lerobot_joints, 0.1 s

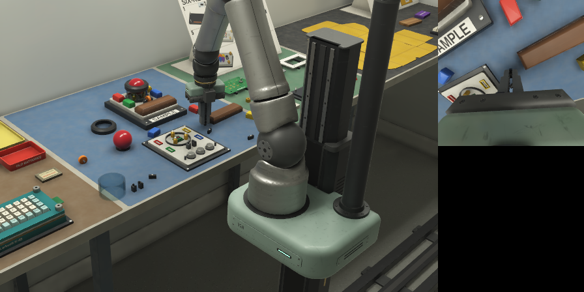R joints 95 25 -17 118 12 39 -8, -107 -417 26, 0 0 -100, -93 38 0, 6. Torso joints 447. Base. Camera 1028 763 883, -62 -61 -50, -71 70 3
{"j1.pos": 95.2, "j2.pos": 25.0, "j3.pos": -16.9, "j4.pos": 117.5, "j5.pos": 11.6, "j6.pos": 39.1, "j7.pos": -7.6, "grip.pos": 5, "t1.pos": 447.1, "forward.pos": 0.0, "left.pos": 0.0, "turn_left.pos": 0.0}

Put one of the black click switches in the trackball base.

{"j1.pos": 93.5, "j2.pos": 22.6, "j3.pos": -16.0, "j4.pos": 118.2, "j5.pos": 9.8, "j6.pos": 40.5, "j7.pos": -9.6, "grip.pos": 6, "t1.pos": 447.1, "forward.pos": -0.2, "left.pos": 0.0, "turn_left.pos": 0.0}
